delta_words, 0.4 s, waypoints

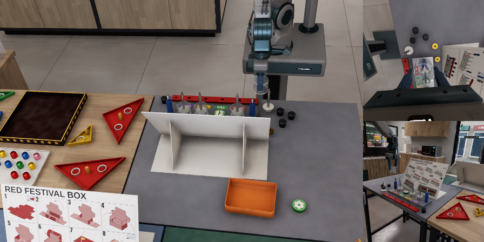R 189 1001 1209, 0 100 0, -18 0 -98, 52. Base. Camera 1202, -7 69 72, 99 10 0

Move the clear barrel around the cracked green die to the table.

R right 37 down 83 near 6 tipaway 0 close 10 B500500500
